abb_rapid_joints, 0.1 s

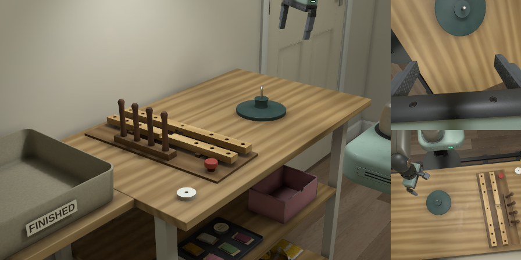R joints 6 2 -6 110 7 62 93, 457 -68 280, 12 7 -99, 95 -31 9, 110. Torso joints 496. Base. Camera -408 1398 687, 60 -68 -41, -75 -66 -2
MoveAbsJ [6.5,2.2,-5.9,110.3,6.5,61.8,92.9], vmax, fine, tool0;
g_MoveTo 110.0;
Set_torso [495.8];
Set_base [0.0,0.0,0.0];

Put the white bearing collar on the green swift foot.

MoveAbsJ [4.0,1.7,-3.8,112.6,7.9,59.2,97.5], vmax, fine, tool0;
Set_base [0.0,0.1,0.0];
